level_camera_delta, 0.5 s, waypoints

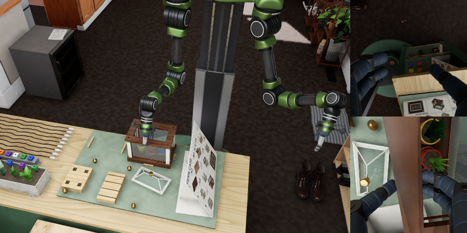R -134 1277 1139, 2 100 7, 22 -7 97, 31, tips 0 -23 144, 12 24 147, -12 24 147. L 704 1127 999, 0 100 0, -44 0 -90, 59, tips 0 39 145, 12 -38 147, -12 -38 147. Base. Camera 2301, 1 69 72, 100 -1 0

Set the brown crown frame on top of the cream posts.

R499512500500500500485t500523492i500475490m500475490 L500500500500500500501t500499500i500500500m500500500 B500500500
